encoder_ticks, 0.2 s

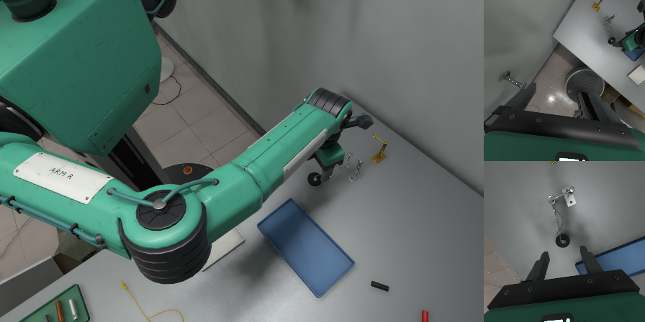R joints 91 -1 -106 77 -85 75 -153, 574 124 86, 1 0 -100, 76 -65 0, 62. L joints 2 127 16 120 131 -85 33, 402 377 402, 0 0 -100, 0 -100 0, 110. Torso joints 625. Camera 651 -267 744, -34 42 -84, 88 46 -12
3089,2036,847,2924,1077,2900,312,62,2071,3496,2230,3418,3535,1083,2427,110,625

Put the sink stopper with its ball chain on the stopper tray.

3079,2032,842,2916,1071,2894,311,62,2071,3496,2230,3418,3535,1083,2427,110,625
